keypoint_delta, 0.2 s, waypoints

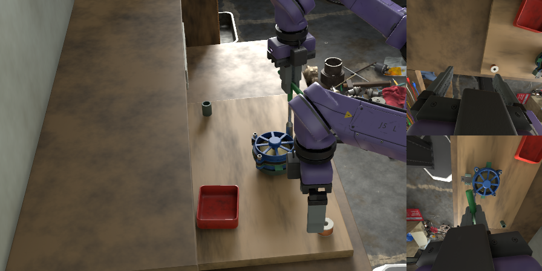R 144 766 1137, 0 100 1, -94 0 -34, 11. L 140 776 764, 0 100 0, 2 0 100, 94. Base. Camera 982, -5 62 78, 100 7 0

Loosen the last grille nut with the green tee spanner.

R499500500484500506519501495 L500500500 B500500500
